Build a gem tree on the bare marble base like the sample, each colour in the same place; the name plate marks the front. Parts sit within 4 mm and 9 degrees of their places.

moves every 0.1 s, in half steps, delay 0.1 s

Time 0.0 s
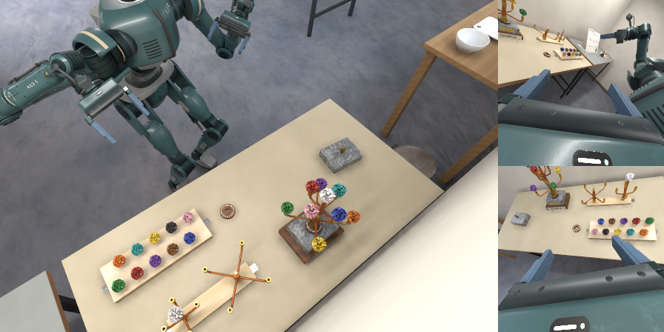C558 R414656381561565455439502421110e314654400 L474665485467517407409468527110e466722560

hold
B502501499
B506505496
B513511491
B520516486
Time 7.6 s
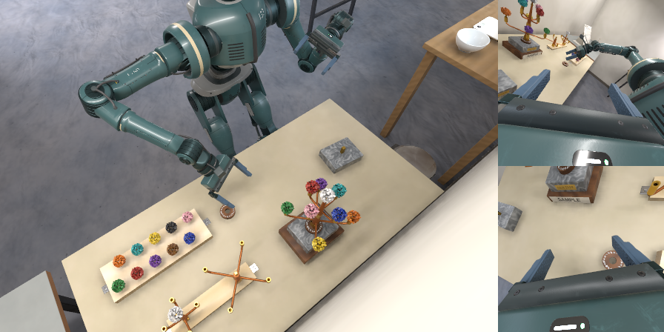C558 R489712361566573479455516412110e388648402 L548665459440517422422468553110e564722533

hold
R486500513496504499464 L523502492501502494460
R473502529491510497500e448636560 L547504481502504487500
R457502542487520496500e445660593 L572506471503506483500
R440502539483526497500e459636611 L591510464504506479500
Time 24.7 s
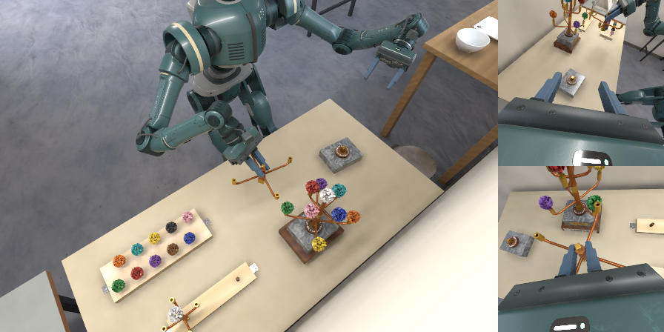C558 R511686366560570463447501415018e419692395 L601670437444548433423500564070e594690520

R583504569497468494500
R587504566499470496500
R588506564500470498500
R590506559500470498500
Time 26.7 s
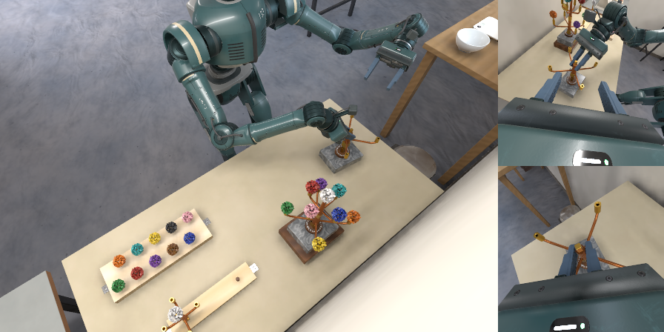C558 R584702408572567516523499403018e475694403 L602670437444548433423500564070e594690520

hold
R500504500502500502500
R500506500
R498510500
R498512500
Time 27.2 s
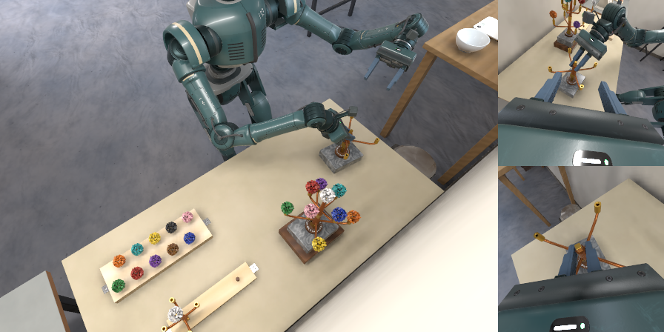C558 R584703408571568517523501403018e475695403 L601670437444548433423500564070e594690520

R500512500
R500512500
R500510500
R500508500
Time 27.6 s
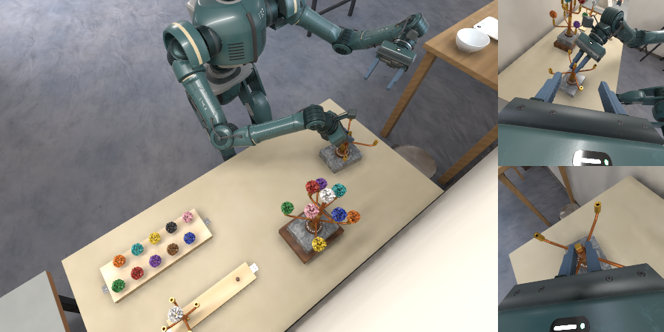C558 R583706408571568517523501403018e474696404 L601670437444548433423500564070e594690520

R500504500
hold
hold
R500506500e501508506
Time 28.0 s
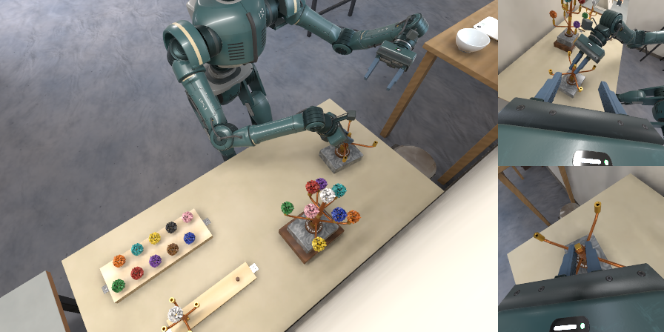C558 R584706408571568517523501403018e474696404 L601670437444548433423500564070e594690520

R500512500
R498514500
R498510500
R500506500
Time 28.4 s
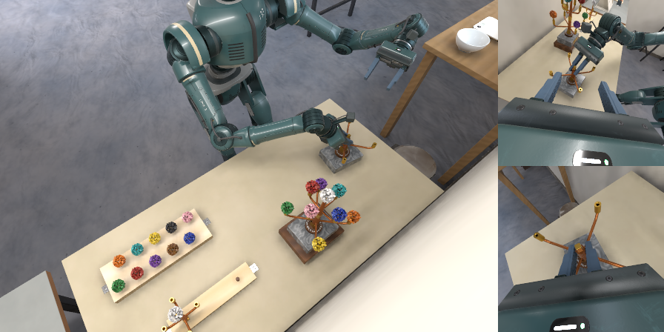C558 R583709408572568517523501403018e474698405 L601670437444548433423500564070e594690520

R500504498500502500513
R500502500
hold
hold
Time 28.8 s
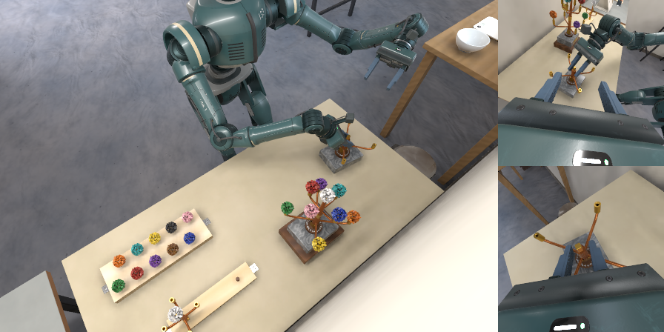C558 R583710408572568516522501402031e474698405 L601670437444548433423500564070e594690520

R500498500
R496492499
R489482498
R481468493
R472458491
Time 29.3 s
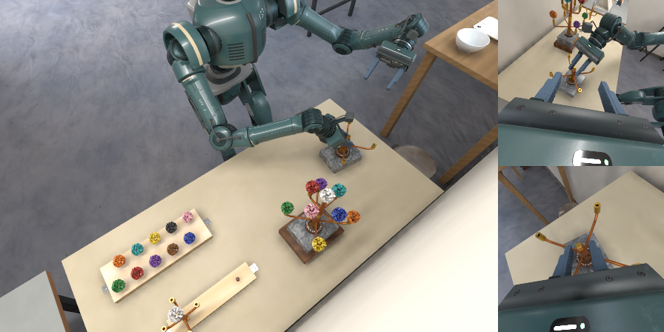C558 R582707408572568516522501402031e473697404 L601670437444548433423500564070e594690520

R454458482500506500500
R436466469502516502520
R419478455502524502500
R410488449500530500500e422516483
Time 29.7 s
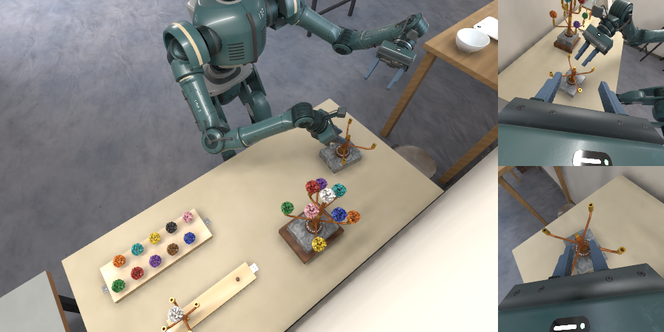C558 R570699403573568511514501401040e462697399 L601670437444548433423500564070e594690520

R405496444500534500500e417518488
R404500442500536502500e415512491
R404502442500536502500e414508495
R402504442500536502500
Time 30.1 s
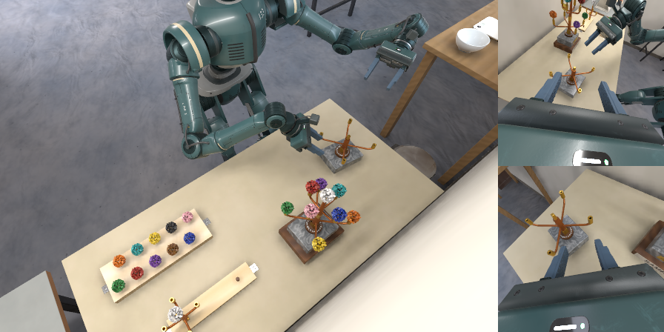C558 R550698391573568493489501401051e443700397 L601670437444548433423500564070e594690520

R402508440502536502500
R402508440502536502500
R402506440500536502500
R402506442500536502500
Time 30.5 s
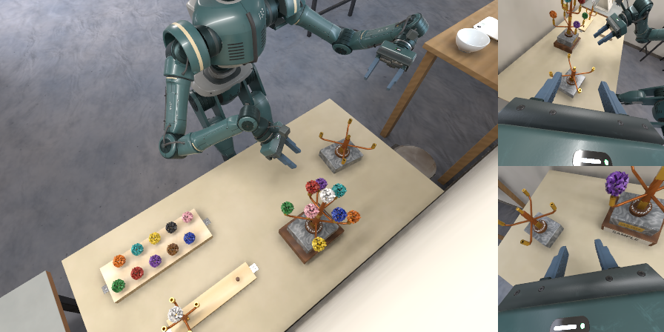C558 R528699379568569475463502407051e424699398 L601670437444548433423500564070e594690520

R402508442500536502500
R400508442500536502500
R400506442500536502500e421478522
R400506442500536502500e425476525
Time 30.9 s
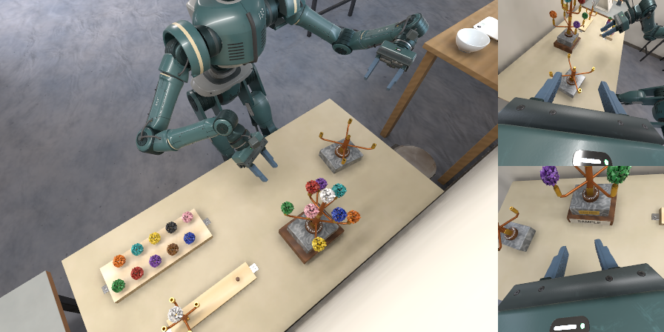C558 R507700367558569458440502420051e406694402 L601670437444548433423500564070e594690520

R401506444500536502500e430472527
R399506445500536502500e434470530
R398508443500536502500e442474530
R398508443500536502500e455488532
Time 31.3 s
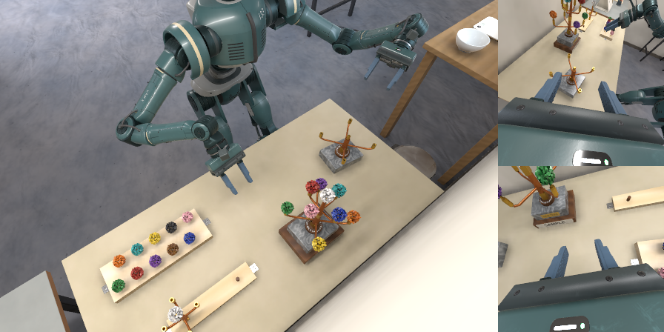C558 R485702355545570445421502439051e392688409 L601670437444548433423500564070e594690520

R399508445500538502500
R397506445500538502500
R397506445500536502500
R397508445500536502500
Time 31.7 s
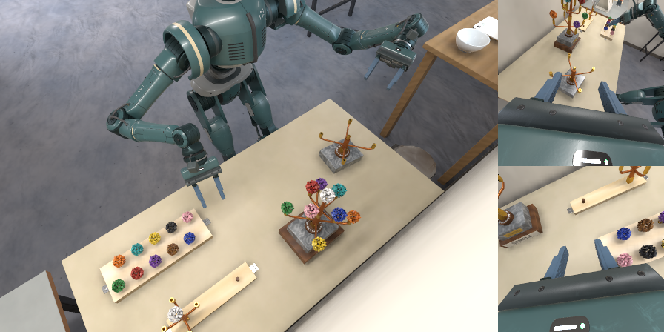C558 R463703343528570435407502462051e386689416 L601670437444548432423500564070e594690520

R397508445500538502500
R397508447500538500500
R395508447500536502500
R396508449500536502500
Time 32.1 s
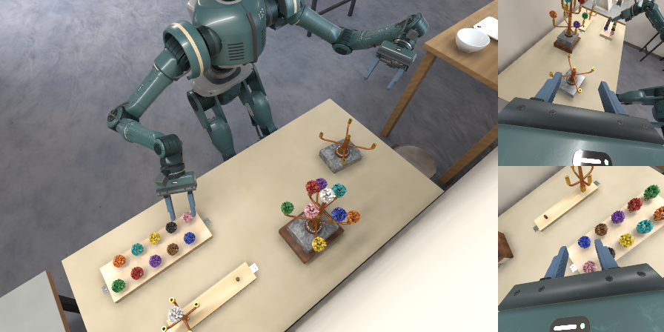C558 R441704332509571430401502489051e385692420 L601670437444548432423500564070e594690520

R398506449500538502500
R400508449500538502500
R399510447500536502500
R400514449500534500500
